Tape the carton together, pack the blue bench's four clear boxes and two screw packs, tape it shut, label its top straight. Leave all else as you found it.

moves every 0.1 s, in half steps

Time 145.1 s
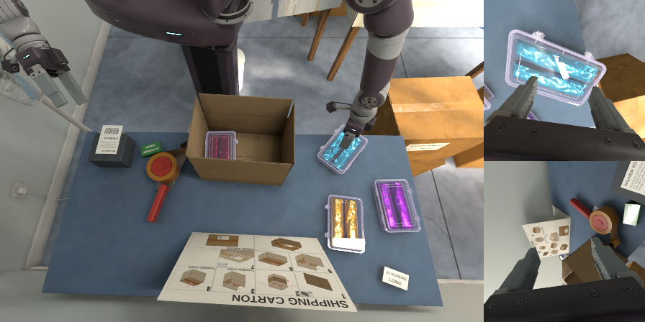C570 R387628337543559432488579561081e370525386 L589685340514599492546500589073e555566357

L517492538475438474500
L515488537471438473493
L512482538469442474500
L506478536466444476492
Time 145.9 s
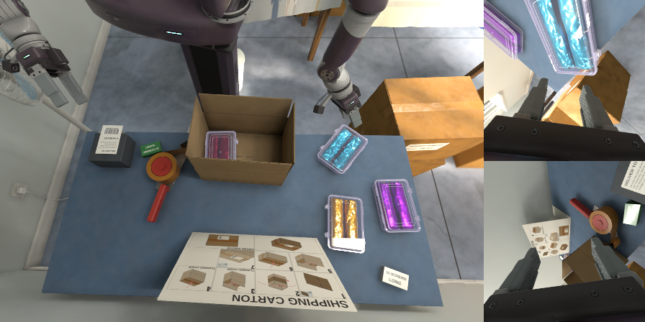C570 R388628337543559432488579561081e370525386 L590677350555578469474551582044e554563370

L462462487438470495500
L457456483437476499492
L452452481436480501500
L452450481438486502500
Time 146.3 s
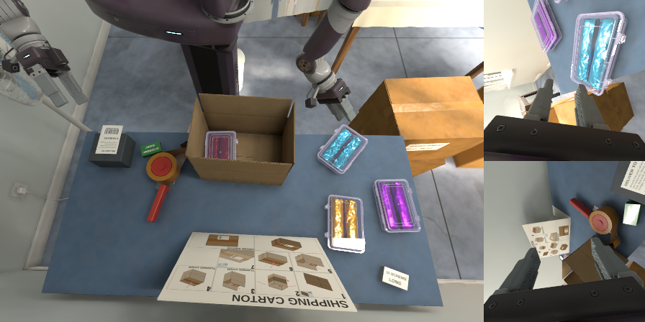C570 R388628337543559432488579561081e370525386 L581667347562559449461580545036e553565375

L468466489460492501500
L487488495
hold
hold
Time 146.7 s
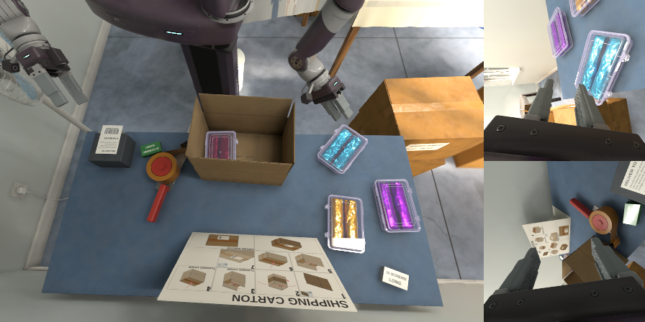C570 R388628337543559432488579561081e370525386 L578665346563553443460585535036e553567377

hold
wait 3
L498500499
hold
L497498501
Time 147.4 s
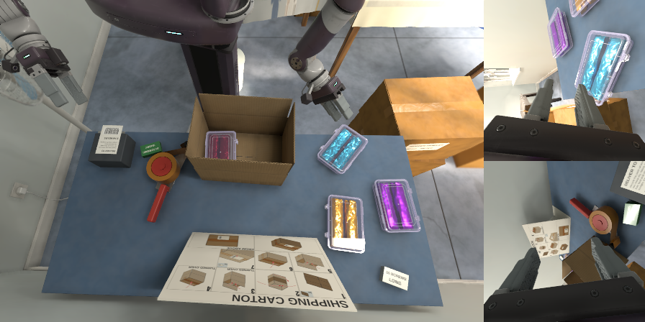C570 R388628337543559432488579561081e370525386 L578665346563553443460585535036e553567377

hold
L497518501
L497552501
L497576503
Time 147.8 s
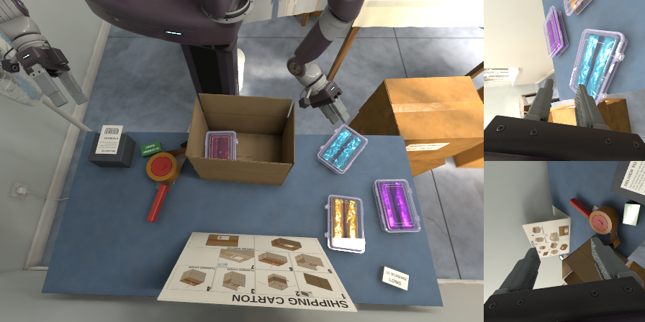C570 R387628337543559432488579561081e370525386 L578672346563553443461585535036e553572377

L499584504
L499584504
L497584503
L501572498
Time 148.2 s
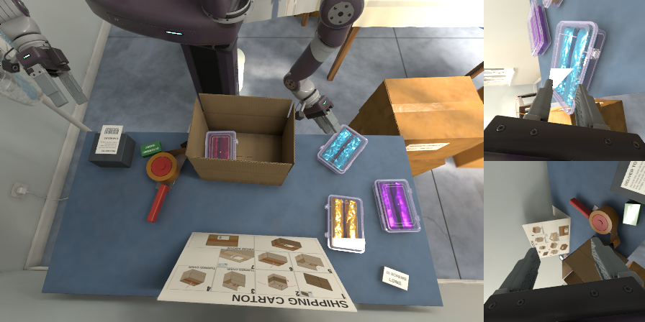C570 R388628337543559432488579561081e370525386 L579690346563552443461585535036e553591378

L509552493
L513534488502500501500
L515522488
L512512489502500501464
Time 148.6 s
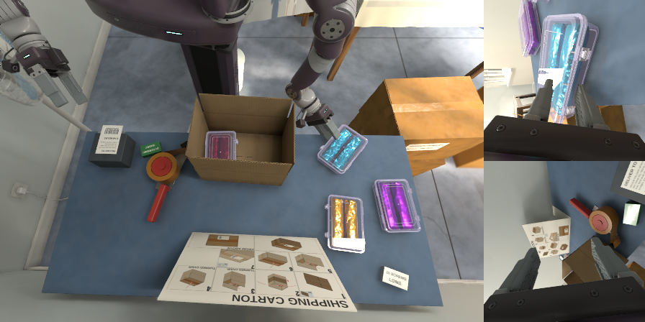C570 R388628337543559432488579561081e370525386 L582698343563553443461585535036e551599376

L504504495
L501500498
hold
L500508500
L501508498
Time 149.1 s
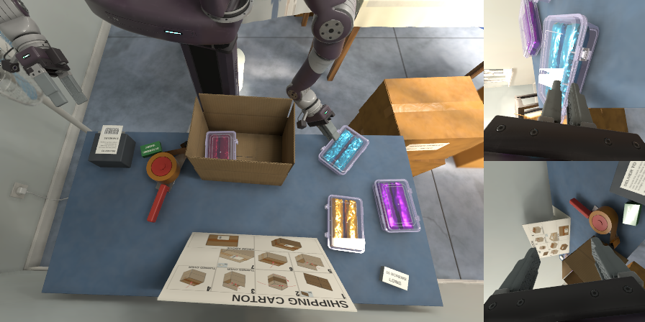C570 R387628337543559432488579561081e370526386 L582697343564552443462585535014e551599375

L501498496504498506500
L501480492512492515500
L500462487518488521500
L498454489517486523500
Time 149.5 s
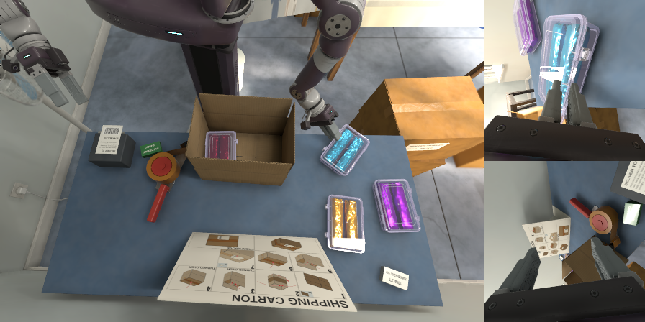C570 R388628337543559432488579561081e370526386 L583694341562561450452579539014e552590369

L495454490517484525500
L497458490518482527500
L503462491520484528500
L510466491517486529500
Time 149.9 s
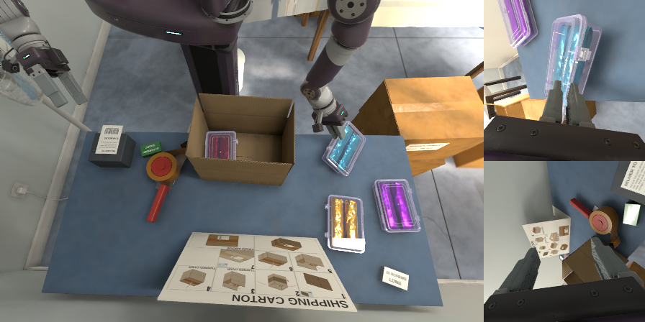C570 R388628337543559432488579561081e370525386 L582686339555576465436565541012e551571359

L518470491517488531500
L527476488517494531500
L535480485517498529500
L538486483516500527500
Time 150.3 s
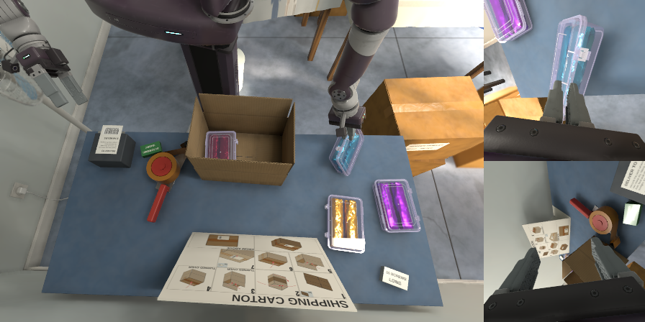C570 R388628337543559432488579561081e370525386 L587680336538590479421544543011e552561357

L540494482514500526500
L538500482514500526500
L531502485510500520540
L515504493505500510540
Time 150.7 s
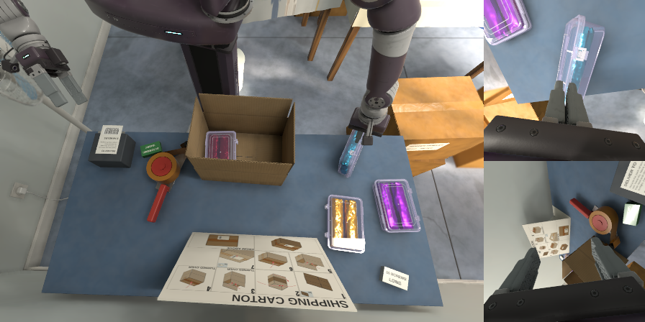C570 R387628337543559432488579561081e370526386 L596679331519598489415522547021e555563355

L507500498502500501540
L502496501501500498540
L499494502499500497540
L500496500498500499515
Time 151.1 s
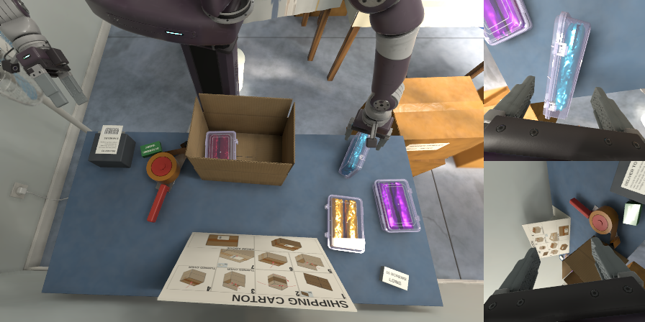C570 R388628337543559432488579561081e370526386 L597679331519598490414521547088e555563355

L503512499
L504538499500500500500
L504554499
L504552499
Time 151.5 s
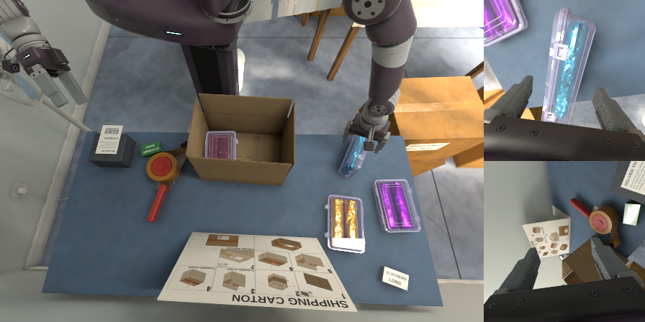C570 R388628337543559432488579561081e370525386 L598684331518598490414521547094e556571354

L503538499500500500460
L497518501500500500460
L497504501499500497460
L499500502499500497480
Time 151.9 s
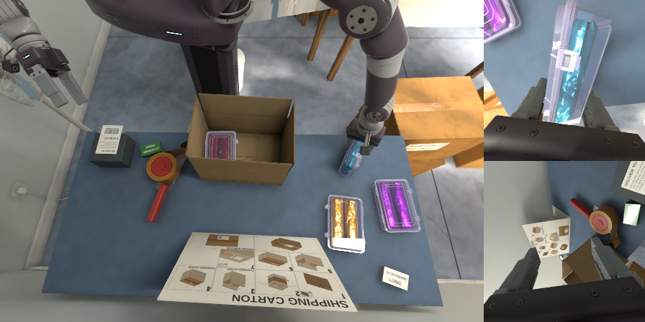C570 R388628337543559432488579561081e370526386 L598691330518598490414520547054e556576354

L500500500
L500502500
L500490500
L500466500500500500493
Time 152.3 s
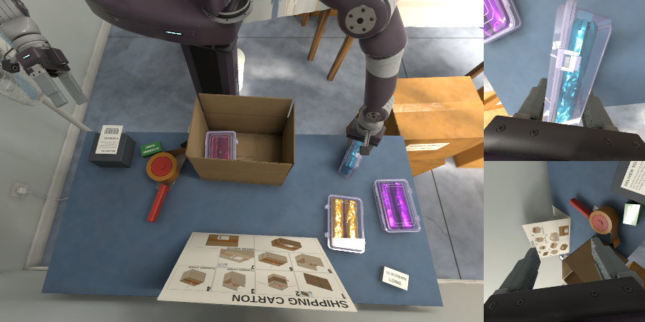C570 R388628337543559432488579561081e370526386 L598691330518598490414521547051e556576354

L500444500500500500504
L497436503
L497450503
L499474502
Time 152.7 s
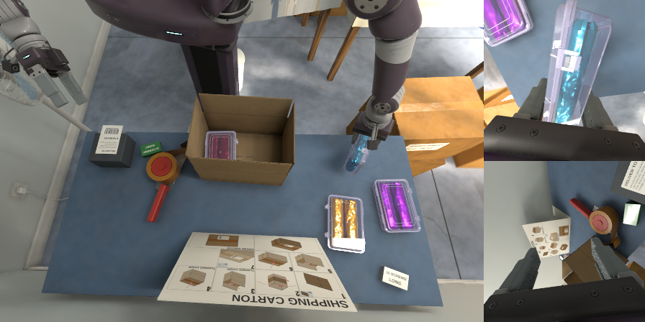C570 R388628337543559432488579561081e370526386 L598680330519598490414521547051e555566355

hold
hold
hold
L497496501
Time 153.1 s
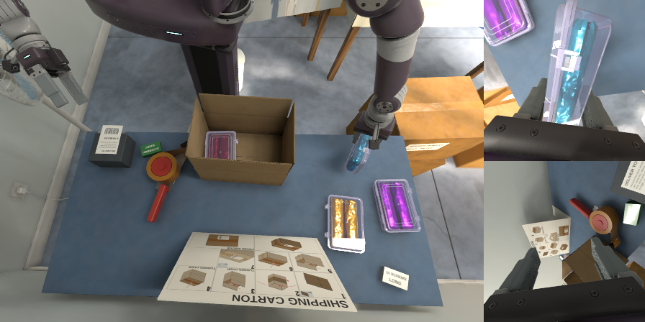C570 R388628337543559432488579561081e370525386 L599680330518598490414521547051e555565355

hold
hold
hold
hold
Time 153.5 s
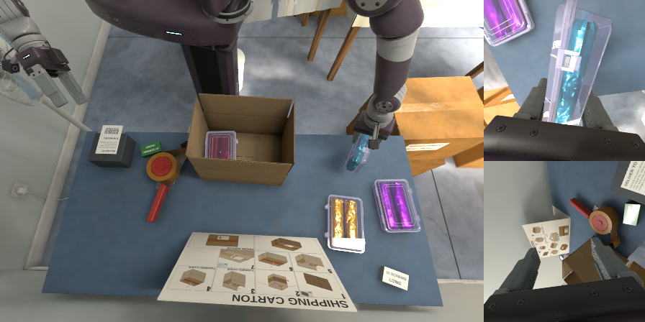C570 R388628337543559432488579561081e370526386 L599680330518598490414521547051e555565355

L477448492504520501500
L457396483508542501500
L451372477509550499500
L455372472507550498500
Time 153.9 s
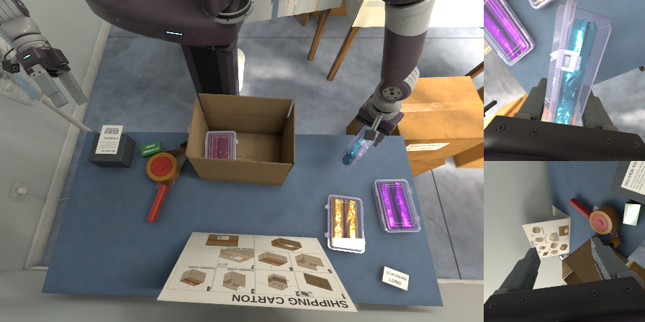C570 R388628337543559432488579561081e370526386 L592663327517598490429519567051e550548354

L462376468506550496500
L465382467505550493500
L457394464505550493500
L447404463506554494500
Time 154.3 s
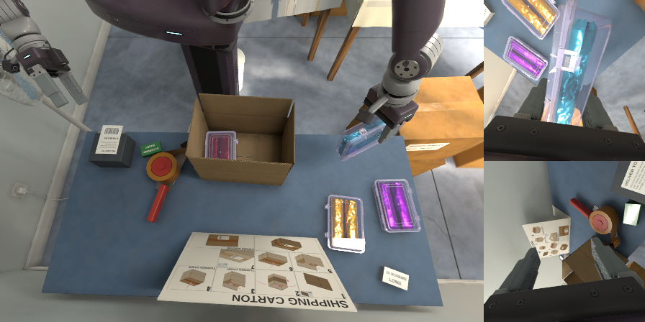C570 R388628337543559432488579561081e370525386 L582636319517598487463519591051e538529354

L435422469510558497500
L428440475511564498500
L435456486517574495500
L444468495520582490500
